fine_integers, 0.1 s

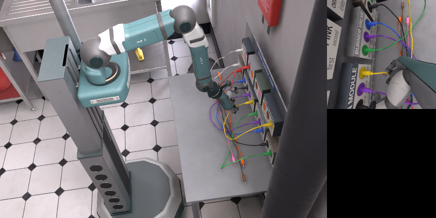R 626 57 130, 76 51 -41, -3 -60 -80, 32, tips 16 15 108, 15 81 110, 6 44 75. Camera 325 -975 1359, -4 64 -76, 99 -9 -13
62589,5704,13025,-20634,4999,-9309,3212,1583,1505,10823,1523,8066,10971,591,4368,7460

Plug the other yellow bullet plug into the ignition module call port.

61810,4578,13242,-20662,5298,-9346,3236,1559,1537,10790,1418,8129,10825,523,4346,7478
